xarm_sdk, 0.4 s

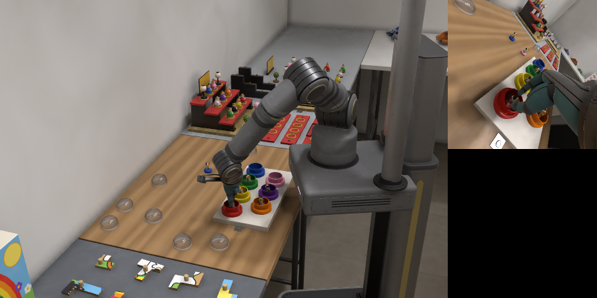R 362 25 59, 0 0 -100, -26 -97 0, 9, tips 13 24 105, 13 54 106, 5 37 62. Base. Camera 418 1363 936, -2 -89 -46, -100 4 -3
arm.set_servo_cartesian([362.5, 25.2, 58.9, 179.9, 0.1, -15.0])
arm.set_gripper_position(94)
arm.move_thumb(12.6, 23.9, 104.7)
arm.move_index(13.2, 54.2, 105.9)
arm.move_middle(5.2, 36.6, 61.8)
base.move(0.0, 0.0, 0.0)

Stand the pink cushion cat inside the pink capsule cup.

arm.set_servo_cartesian([335.0, 9.0, 83.3, 179.8, 0.0, -21.4])
arm.set_gripper_position(194)
arm.move_thumb(12.6, 17.9, 104.7)
arm.move_index(12.2, 61.2, 105.9)
arm.move_middle(5.1, 36.7, 61.2)
base.move(-0.3, 0.0, 0.0)
